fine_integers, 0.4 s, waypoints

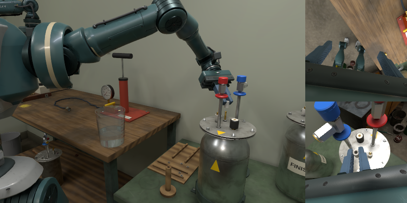R 64 -728 1037, -77 -11 -63, -14 99 1, 13. L 484 27 1175, 0 0 -100, 0 -100 0, 110. Base. Camera -553 -408 1231, 95 -11 -29, -11 -99 0
6445,-72827,103732,1660,-22411,694,1312,48379,2684,117493,-31414,-4,-1,11000,0,0,0

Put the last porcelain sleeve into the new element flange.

6154,-72696,101698,1661,-22408,694,0,48381,2684,117495,-31414,-2,-3,11000,3,-4,0
